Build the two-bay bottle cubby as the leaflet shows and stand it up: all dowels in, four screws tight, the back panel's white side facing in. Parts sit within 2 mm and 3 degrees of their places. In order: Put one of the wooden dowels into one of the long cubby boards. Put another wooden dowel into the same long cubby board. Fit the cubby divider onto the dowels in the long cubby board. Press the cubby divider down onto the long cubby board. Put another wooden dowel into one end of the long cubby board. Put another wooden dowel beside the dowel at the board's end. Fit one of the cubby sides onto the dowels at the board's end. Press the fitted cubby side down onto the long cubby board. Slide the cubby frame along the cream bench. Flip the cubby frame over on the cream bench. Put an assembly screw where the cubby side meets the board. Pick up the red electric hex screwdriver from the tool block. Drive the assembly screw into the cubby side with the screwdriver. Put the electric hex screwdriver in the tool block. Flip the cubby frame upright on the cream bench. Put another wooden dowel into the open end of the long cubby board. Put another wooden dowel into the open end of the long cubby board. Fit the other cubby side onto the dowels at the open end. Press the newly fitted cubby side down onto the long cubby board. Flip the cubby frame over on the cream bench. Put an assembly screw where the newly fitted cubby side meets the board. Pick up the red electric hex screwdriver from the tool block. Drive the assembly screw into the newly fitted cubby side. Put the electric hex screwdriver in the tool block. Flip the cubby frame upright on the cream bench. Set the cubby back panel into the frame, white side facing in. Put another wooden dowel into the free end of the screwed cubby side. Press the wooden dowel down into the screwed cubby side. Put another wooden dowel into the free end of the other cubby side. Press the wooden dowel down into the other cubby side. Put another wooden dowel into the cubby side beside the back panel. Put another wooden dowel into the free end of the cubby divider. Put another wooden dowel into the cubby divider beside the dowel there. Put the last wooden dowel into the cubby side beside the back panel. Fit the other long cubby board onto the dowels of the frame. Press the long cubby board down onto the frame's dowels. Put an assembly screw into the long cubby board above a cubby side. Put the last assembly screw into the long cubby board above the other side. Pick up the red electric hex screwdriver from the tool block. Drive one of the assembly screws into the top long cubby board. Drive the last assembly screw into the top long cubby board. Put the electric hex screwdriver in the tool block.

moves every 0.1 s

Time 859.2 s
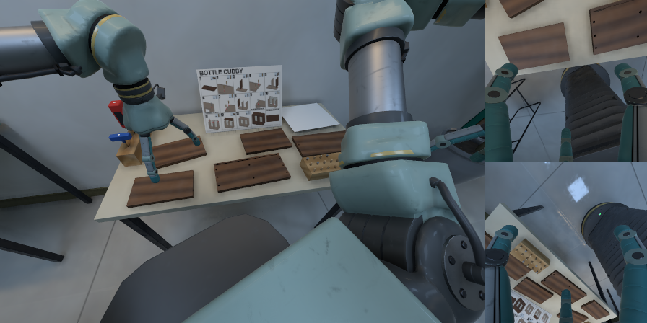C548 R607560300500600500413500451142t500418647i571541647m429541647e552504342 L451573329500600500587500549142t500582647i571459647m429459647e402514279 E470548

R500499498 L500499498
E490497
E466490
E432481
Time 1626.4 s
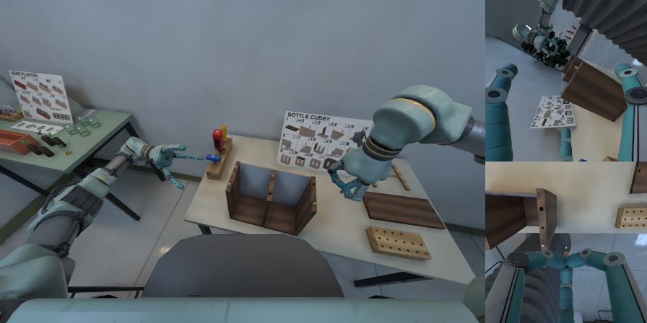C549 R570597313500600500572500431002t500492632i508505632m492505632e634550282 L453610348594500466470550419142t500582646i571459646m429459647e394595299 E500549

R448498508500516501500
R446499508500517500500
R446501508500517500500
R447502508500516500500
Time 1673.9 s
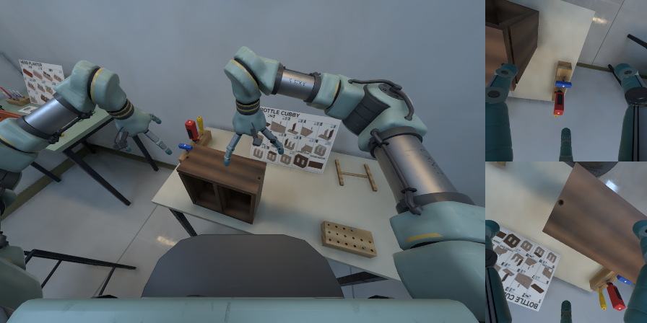C549 R510591350507599509406504533142t500401636i585549636m415550636e570545327 L421595363500595530408512462142t500582646i571459646m429459647e376560296 E500549

R548494505507499505500 L506509489500520506500
R547496505507499505500 L506509490500520506500
R549497504506499505500 L505509492500519506500
R550498504506499506500 L504509493500517506500
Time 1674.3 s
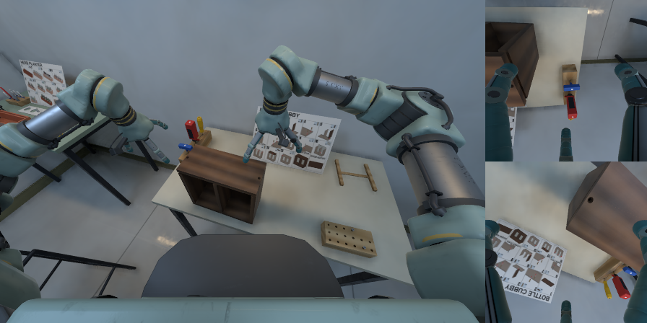C549 R524590352501599516405496532142t500401636i585549636m415550636e587547322 L422599361500595530402506483142t500582646i571459646m429459647e375561294 E500549

R553499503506499506500 L503506495500512504500
R555500503507499506500 L502503497
R554501503507499505500
R552501503507499505500
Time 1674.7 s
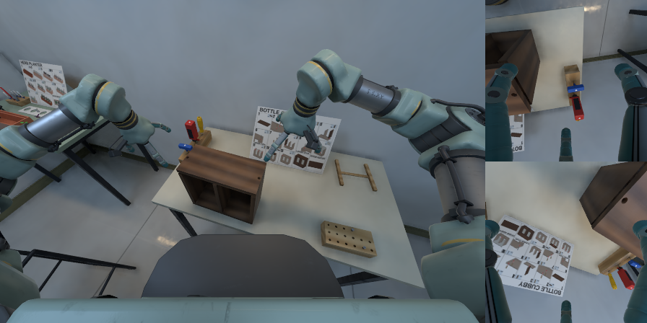C549 R541590354495597523405488530142t500401636i585549636m415549636e604550314 L422600360500595530400503491142t500582646i571459646m429459647e374561293 E500549

R550502503506499505500
R550502503506499505500
R552504503506499505500
R554504503507499506500
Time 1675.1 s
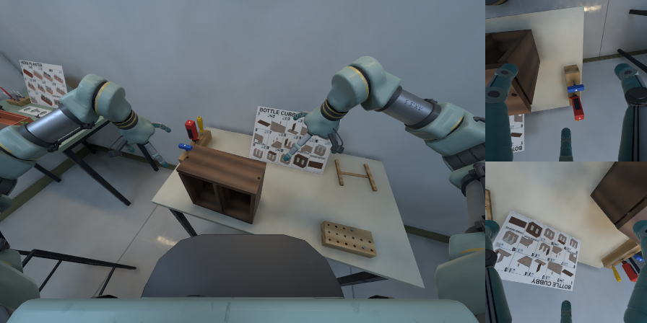C549 R556592355489595529406481528142t500401636i585549636m415549636e618554303 L422600360500595530400503491142t500582646i571459646m429459647e374561293 E500549

R554505503507499506500
R553505502507500506500
R550506502507500505500
R548506502507500505500
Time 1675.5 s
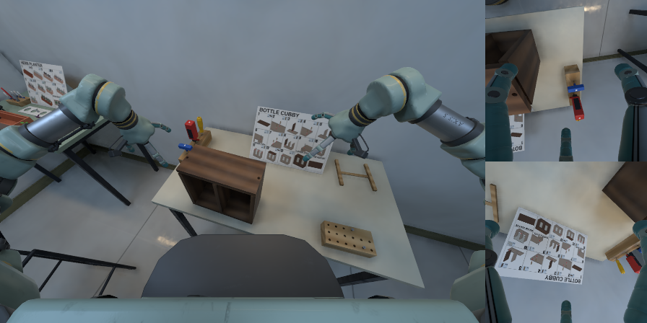C549 R572593356483592536407473526142t500401636i585549636m415549636e629559289 L422600360500595530400503491142t500582646i571459646m429459647e374561294 E500549

R547507503507499505500
R548508503507499505500
R548510503507499506500
R549512503507499506500
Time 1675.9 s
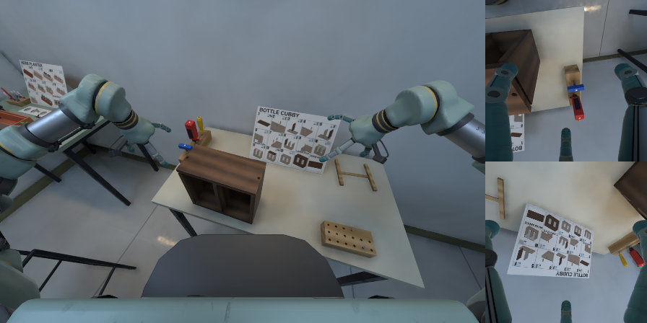C549 R587596358477588543409465522142t500401636i585549636m415549636e636561276 L422600360500595530400503491142t500582646i571459646m429459647e374561294 E500549

R547513502507499506500
R545515503507499506500
R541517503508499506500
R536520504508499506500
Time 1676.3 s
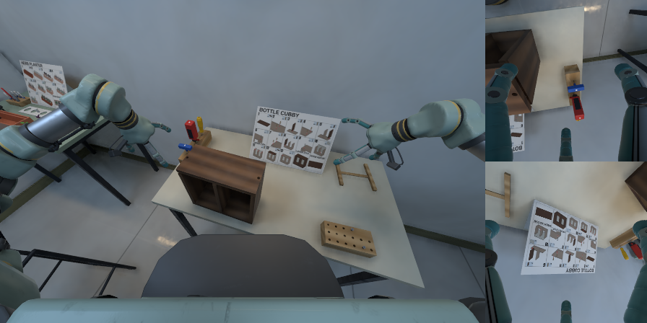C549 R600602359471582549411458518142t500401636i585549636m415549636e640562265 L422600360500595530400503491142t500582646i571459646m429459647e374561294 E500549

R528524504508499506500
R521526504507499506500
R512521503506500504500
hold
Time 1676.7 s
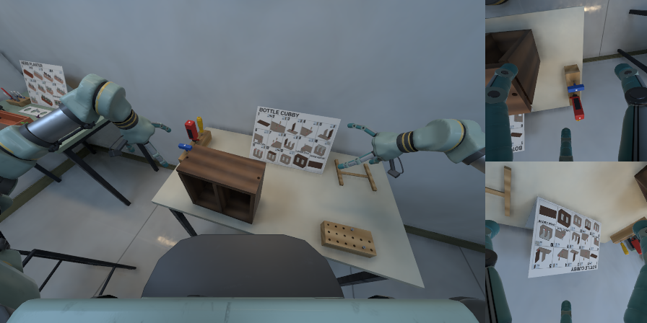C549 R607609361466577554414451514142t500401636i585549636m415549636e642564260 L422600360500595530400503491142t500582646i571459646m429459647e374561294 E500549

hold
hold
R499499499500500500500
hold
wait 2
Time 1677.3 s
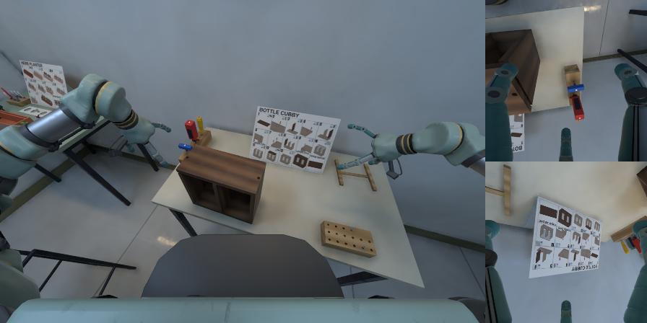C549 R607610361466576555414451514142t500401636i585549636m415549636e642564259 L422600360500595530400503491142t500582646i571459646m429459647e374561294 E500549

R500498498 Le503509502
Le506516504
Le508522505
Le511527506
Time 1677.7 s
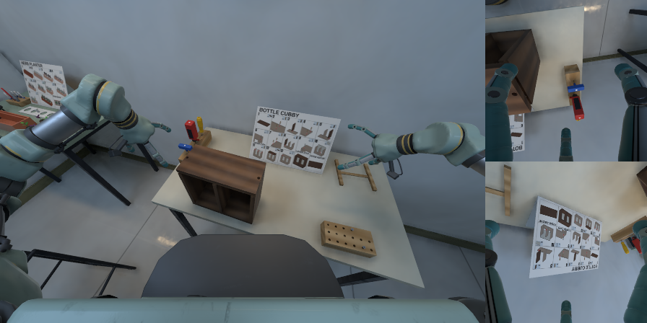C549 R607610361466576555414451514142t500401636i585549636m415549636e642564259 L422600360500595530400503491142t500582646i571459646m429459647e375565294 E500549

Le512528506
Le513528506
Le512522506
R499499499
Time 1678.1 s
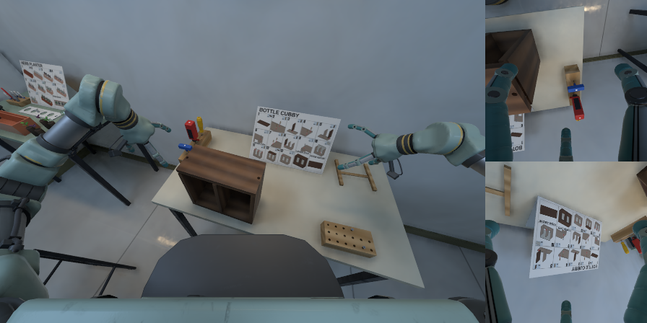C549 R607610361466576555414451514142t500401636i585549636m415549636e642564259 L422600360500595530400503491142t500582646i571459646m429459647e378573295 E500549

hold
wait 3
Lt500501500i501499500m499499500
Lt500508496i507496496m493496496
Lt500517489i515491490m484491490
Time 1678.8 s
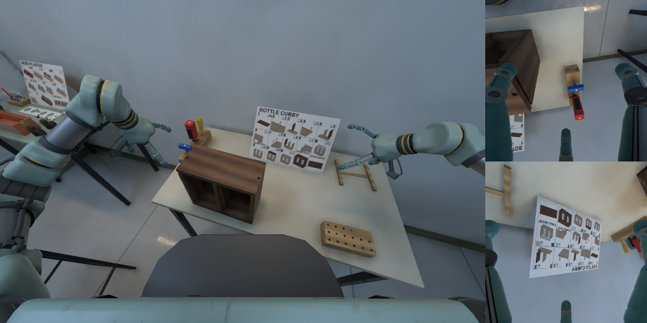C549 R607610361466576555414451514142t500401636i585549636m415549636e642564259 L422600360500595530400503491142t500584646i573458646m427458646e379575296 E500549

Lt500523484i520488485m479488485
Lt500519484i518489485m482490485
Lt500511490m489494490
hold
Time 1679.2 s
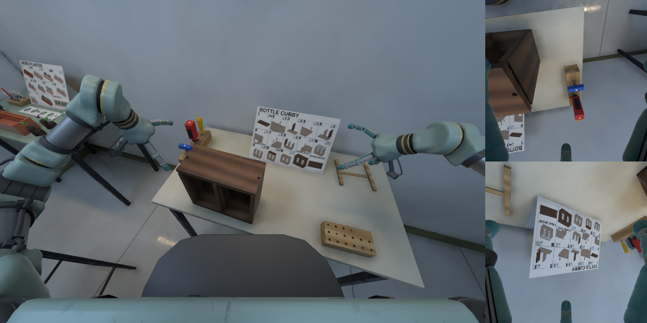C549 R607610361466576555414451514142t500401636i585549636m415549636e642564259 L422600360500595530400503491142t500608628i593446630m407446631e379575296 E500549

Li502499498
hold
R496497497499499499500t500509506i493496506m507496506 L503496498499502501500t500492507i493505505m507504505
R488493492497497495500t500513508i490494508m510494508 L510491496496505502500t500488510i489507508m511506508
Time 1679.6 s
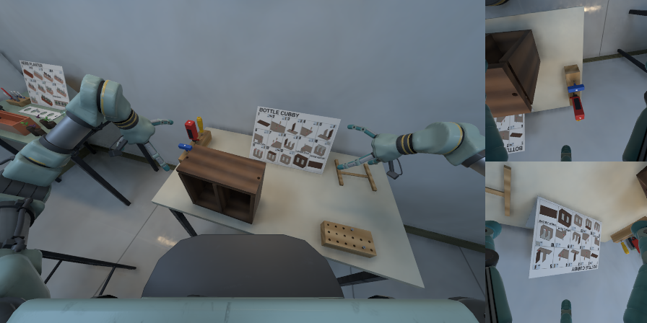C549 R607610361466576555414452514142t500406639i583548638m417548638e642564259 L423600360500595530400503491142t500605631i591447632m408447632e379574296 E500549

R478489488495495492500t500512508i489494508m511494508 L519487495494509502500t500488509i489507508m510506507e508478517
R469487487494494491500t500510506i489494507m511493507 L528487494492510502500t500487509i490506508m509505507e512474522
R463486488494495491500t500508503i490494504m510494504 L533491494492511502500t500489508i489506509m509505507e515475523
R459486489494495492500t500507502i491494503m510494503 L536495493492510502500t500491507i490506508m512507509e518477524
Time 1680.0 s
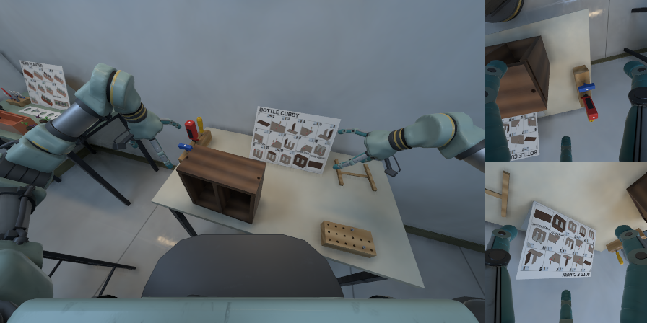C549 R598607357470583548409461511142t500419646i570540646m431540646e641563263 L431597358500598522400500502142t500590642i579455642m420454640e382567302 E500549

R456486490495495493500t500506501i490494501m510494501 L537497494492510502500t500491505i489506506m512507507e519480523
R455486490495495493500t500504500i489494500m510494500 L537499494492510502500t500491504i488507504m512507505e521481523
R455487490495495494500t500505500i490495500m509495500 L537500494493510501500t500492502i489506502m511506502e524484523
R455487491495495494500t500509500i490495500m509495500 L537501494493510501500t500494501i490506501m510506501e523485521
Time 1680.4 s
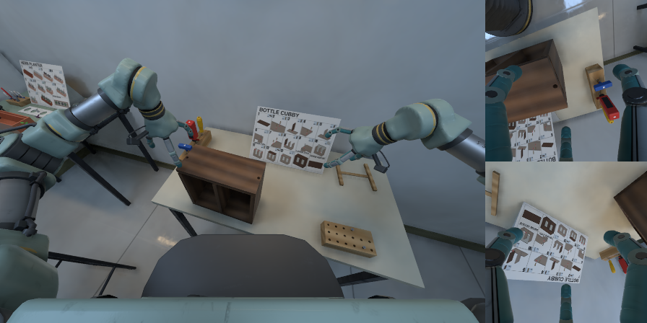C549 R584603354474587541406468508122t500426647i557533647m443533647e638564271 L443597356500599514401498513137t500579647i565463647m434462647e388561308 E500549

R455487491495495494500t500510500i490494500m510494500 L537503494493510501500t500495500i490506500m511506500e525487521
R454488491495495494500t500509500i490494500m510494500 L537506494492510501500t500495500i491505500m510506500e527489521
R453488491495495494500t500508500i490494500m510495500 L534509495492510501500t500490500i491505500m510506500e526491519
R452487491495495494500t500508500i490494500m510494500 L530512495492511500500t500490500i491505500m510506500
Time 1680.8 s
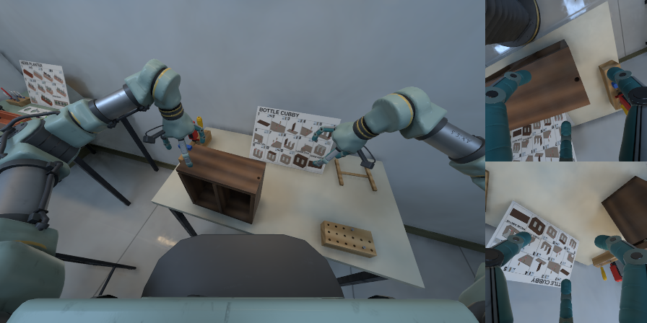C549 R570600352478591535403474505096t500438647i545526647m454527647e633563282 L454599355499600505403498524113t500570647i554469647m447469647e396557315 E500549

R450487491495495494500t500509500i490494500m510494500 L523513496493509500500t500490500i491505500m510506500
R449487491495495494500t500509500i491495500m510494500 Lt500492500i491505500m510506500
R449488491495495494500t500510500i496497500m504497500 Lt500492500i490505500m510506500
R451489491495495494500t500509500i497498500m504498500 Lt500491500i490506500m510506500
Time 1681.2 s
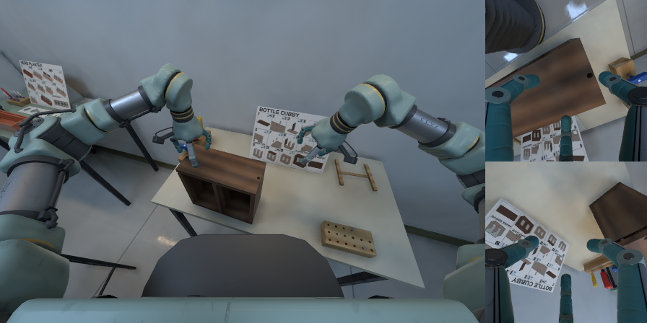C549 R555596349482594529402481501074t500449647i537521647m463521647e624560295 L459602354500600500405499530088t500559647i543475647m459476647e400557317 E500549

R453490491495495495500t500510500i498499500 L500499499500501499500t500491500i490506500m504502500
R454491491495495495500t500502499i495497499m506497499 Lt500490500i496503500m504502500
R454492491494495495500t500515497i479488494m520488494 L500499499t500491500i496502500m503502500
R452492490494495495500t500502500i498499500m502499500 L500499499500500500500t500489500
